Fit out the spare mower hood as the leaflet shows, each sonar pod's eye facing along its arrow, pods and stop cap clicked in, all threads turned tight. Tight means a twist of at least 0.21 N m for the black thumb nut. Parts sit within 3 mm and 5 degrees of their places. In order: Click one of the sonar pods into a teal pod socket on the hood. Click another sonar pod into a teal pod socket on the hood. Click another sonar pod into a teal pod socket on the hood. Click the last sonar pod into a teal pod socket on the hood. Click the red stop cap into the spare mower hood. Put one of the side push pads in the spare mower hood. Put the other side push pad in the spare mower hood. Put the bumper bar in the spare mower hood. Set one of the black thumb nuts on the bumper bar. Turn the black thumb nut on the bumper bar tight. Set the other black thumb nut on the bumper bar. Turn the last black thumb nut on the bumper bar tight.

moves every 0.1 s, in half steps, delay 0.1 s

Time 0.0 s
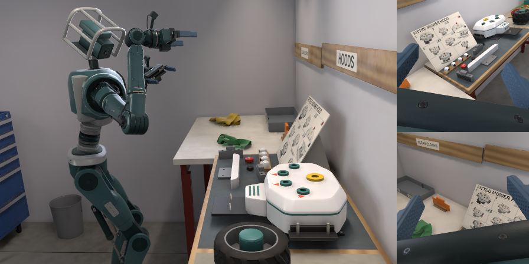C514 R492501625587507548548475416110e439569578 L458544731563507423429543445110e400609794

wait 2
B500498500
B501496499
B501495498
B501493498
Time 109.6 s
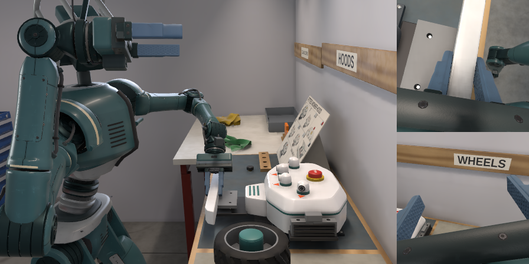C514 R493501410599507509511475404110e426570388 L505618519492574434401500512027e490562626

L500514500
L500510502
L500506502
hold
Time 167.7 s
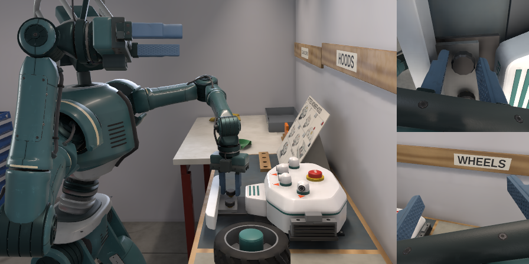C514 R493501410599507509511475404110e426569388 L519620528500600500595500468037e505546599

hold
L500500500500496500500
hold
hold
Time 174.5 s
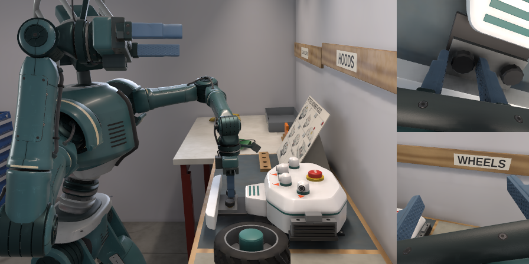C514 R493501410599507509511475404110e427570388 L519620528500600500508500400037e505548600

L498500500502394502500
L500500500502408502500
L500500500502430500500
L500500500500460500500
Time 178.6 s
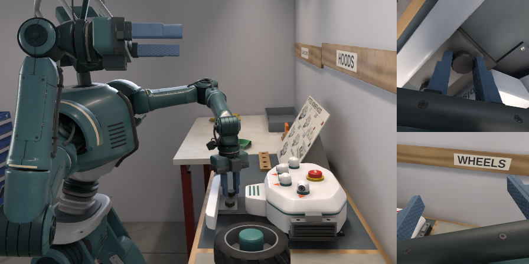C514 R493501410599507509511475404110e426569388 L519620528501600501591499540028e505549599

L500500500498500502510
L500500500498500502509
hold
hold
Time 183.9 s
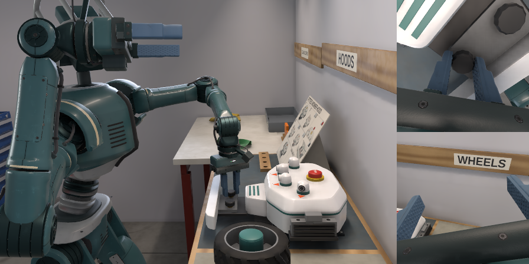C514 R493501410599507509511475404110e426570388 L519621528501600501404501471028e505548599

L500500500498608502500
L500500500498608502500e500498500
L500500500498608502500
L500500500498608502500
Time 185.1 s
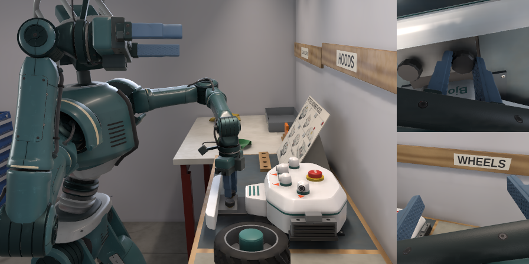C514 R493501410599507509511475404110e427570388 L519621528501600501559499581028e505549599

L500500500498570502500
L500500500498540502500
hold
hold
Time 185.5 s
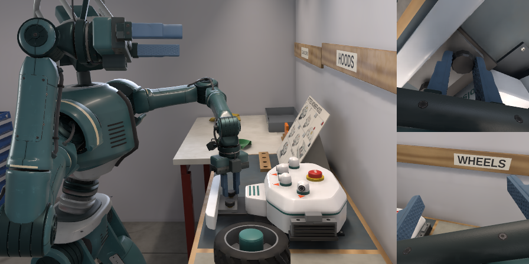C514 R493501410599507509511475404110e426569388 L519621528501600501592499540028e505549599

L500500500498500502510
L500500500498500502509
hold
hold
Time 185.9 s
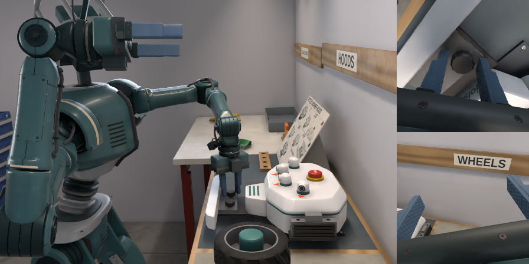C514 R493501410599507509511475404110e426570388 L519621528500600500592500539037e505549599

L500500500500492500500
L500500500500454500500
L498500500502412500500
L498500500502394500500
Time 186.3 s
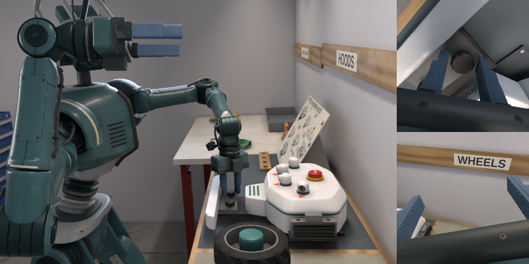C514 R493501410599507509511475404110e426570388 L519621528500600500585500553037e505549600

L500500500502392500500e500494500
L500500500502392500500
L500500500500392500500
L500500500500392500500
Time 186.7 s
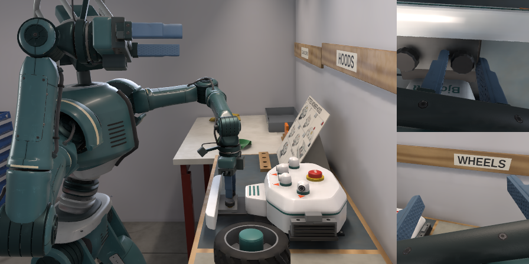C514 R493501410599507509511475404110e427570388 L519621528500600501519499598037e505548599

L500500500502392500500
L500500500502392500500e500496500
L500500500502392500500
L500500500500392500500
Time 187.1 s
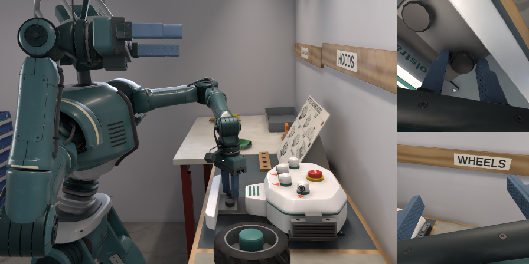C514 R493501410599507509511475404110e427570388 L519621528500600500441500581037e505549600

L500500500500392500500e500494498
L500500500502390500500
L500500500502390500500
L500500500502392500500
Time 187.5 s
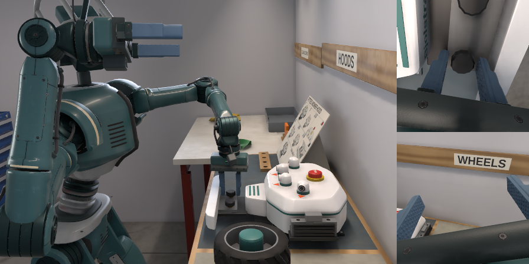C514 R493501410599507509511475404110e426570388 L519621528500600500401500510037e505548599

L500500500502392500500
L500500500500392500500
L500500500500392500500
L500500500502392500500e500494500
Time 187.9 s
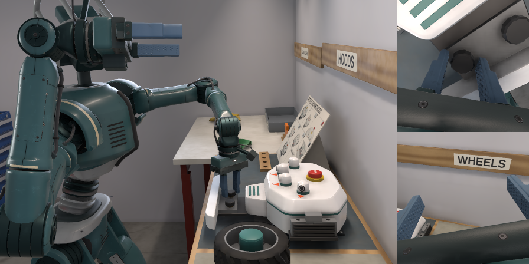C514 R493501410599507509511475404110e426569388 L519621528500600500425500434037e505548599

L500500500502392500500
L500500500502392500500
L500500500502392502500
L500500500500392500500e500492498
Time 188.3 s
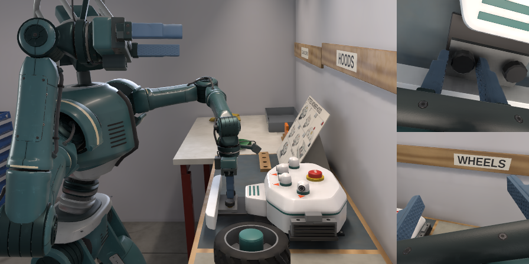C514 R493501410599507509511475404110e427570388 L519621528500600500498500400037e505548599

L500500500502390500500
L500500500502390500500
L500500500500392500500
L500500500500398500500
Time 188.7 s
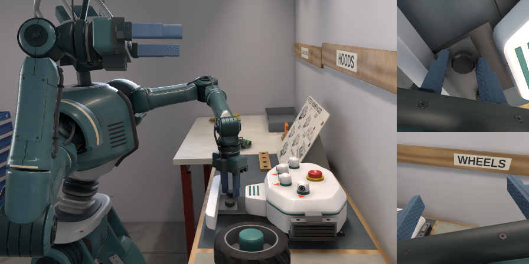C514 R493501410599507509511475404110e426570388 L519621528500600500573500431037e505547599

L500500500502410502500
L500500500502444502500
hold
hold
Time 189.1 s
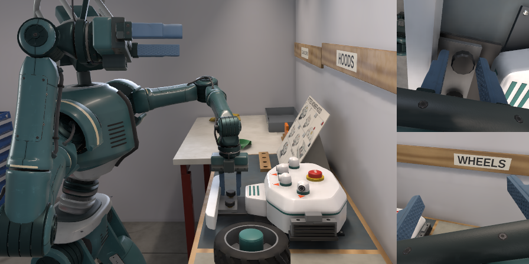C514 R493501410599507509511475404110e426570388 L519621528500600500599500488037e505547599

hold
L500500500500500500463
hold
hold
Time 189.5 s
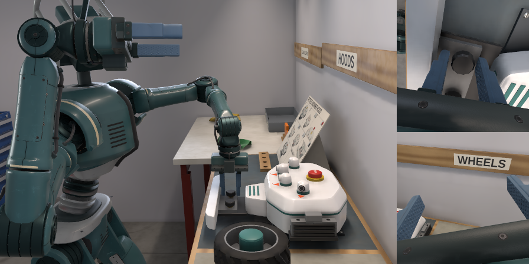C514 R493501410599507509511475404110e426570388 L519621528500600500599500489031e505547599

hold
hold
hold
L500500500500522500500
L500500500498560500500e500498500
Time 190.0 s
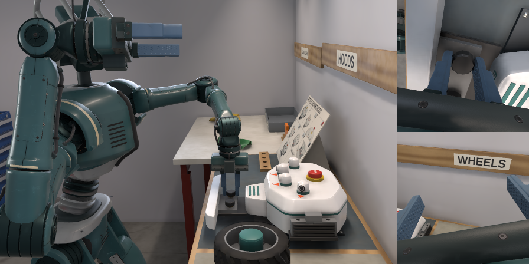C514 R493501410599507509511475404110e426570388 L519621528500600500599500487028e505547599

L500500500498588500500
L500500500498602500500
L500500500498608500500
L500500500496608500500e498498504
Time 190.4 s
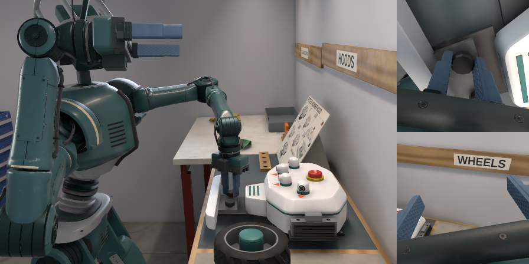C514 R493501410599507509511475404110e427570388 L519621528500600501568501427028e505547599

L498500500496608500500
L498500500498608500500
L498500500498610500500
L498500500496610500500
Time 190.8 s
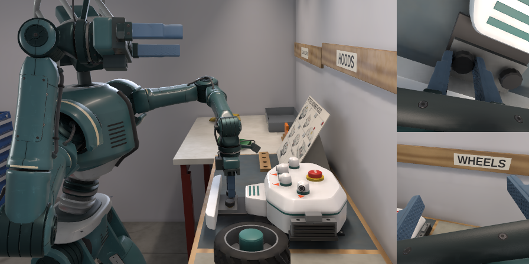C514 R493501410599507509511475404110e426570388 L519621528500600501492501400028e505547599

L498500500496608500500e498498504
L498500500496608500500
L498500500496608502500
L498500500496608502500
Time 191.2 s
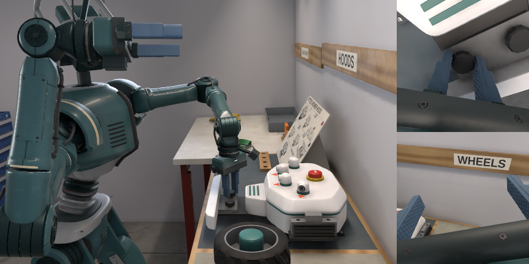C514 R493501410599507509511475404110e426570388 L519621527501600501421501438028e505547599

L498500502496610502500
L500500502498610502500e500500500
L500500502498608502500
L500500502498608502500
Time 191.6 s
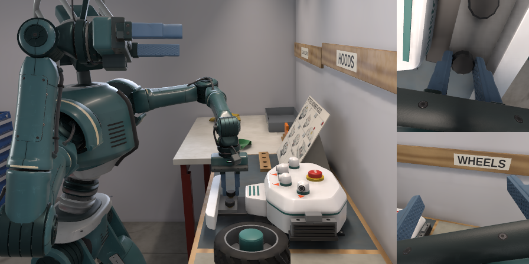C514 R493501410599507509511475404110e427570388 L519621527501600500401501517028e505548599

L500500502498608502500
L500500502498608502500
L500500502498608502500e500494498
L500502502498608500500
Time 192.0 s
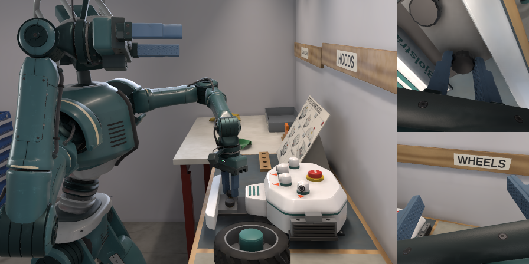C514 R493501410599507509511475404110e427570388 L519621527500600500446500584028e505549600

L500502500498608500500
L500502500498608500500
L500502500498594500500
L500502500498568500500
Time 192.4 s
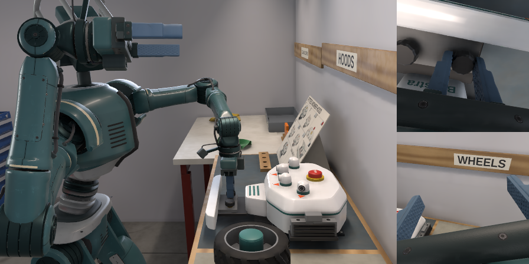C514 R493501410599507509511475404110e426569388 L519621528500600501523499597028e505549599

L500502500498542500500
hold
hold
hold
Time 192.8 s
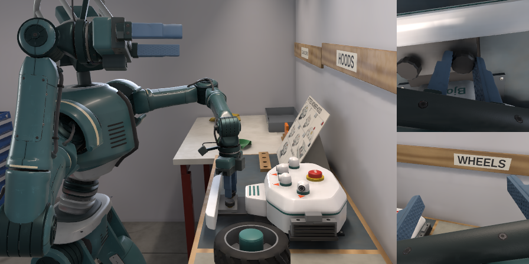C514 R493501410599507509511475404110e426569388 L519621528500600500546500589028e505549599

L500500500500504500510
hold
hold
L500500500
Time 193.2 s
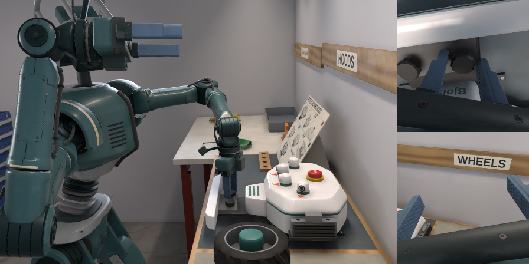C514 R493501410599507509511475404110e426570388 L519621528500600500547500588038e505549599

L500494500
L500484500
L500468500
L500454500
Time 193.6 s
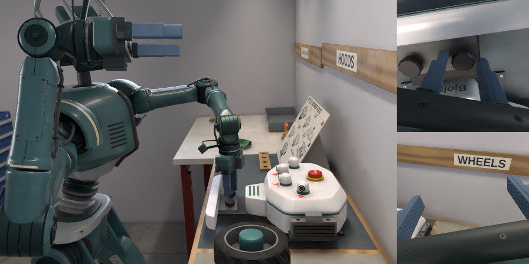C514 R493501410599507509511475404110e426569388 L519618528500600500547500588038e505549600

L499444510500500500522e493466511
L495438527
L490434539
L487432548
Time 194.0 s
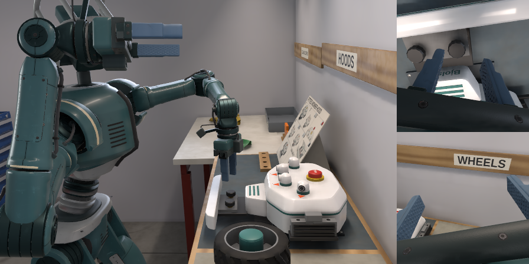C514 R493501410599507509511475404110e427570388 L518606531500600500547500588053e503542603

L488440543
L491454533
L496472521
L499490508
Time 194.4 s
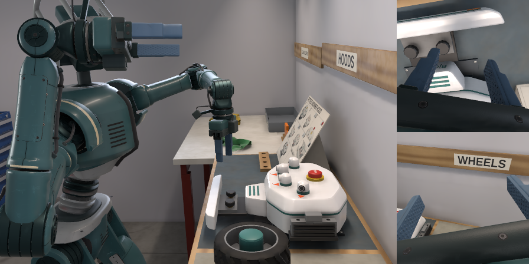C514 R493501410599507509511475404110e427570388 L516594540500600500547500588060e498537613

L500498502
hold
hold
hold
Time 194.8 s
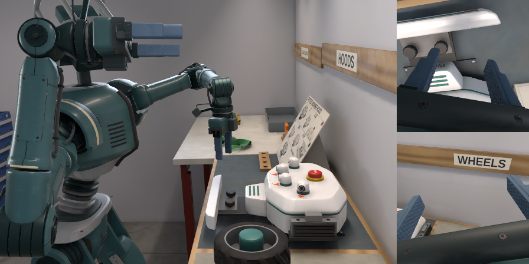C514 R493501410599507509511475404110e427570388 L516593541500600500547500588060e497536614

hold
hold
hold
hold
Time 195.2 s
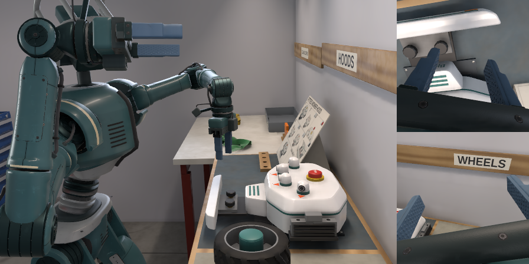C514 R493501410599507509511475404110e426570388 L516593541500600500547500588060e497536614

done
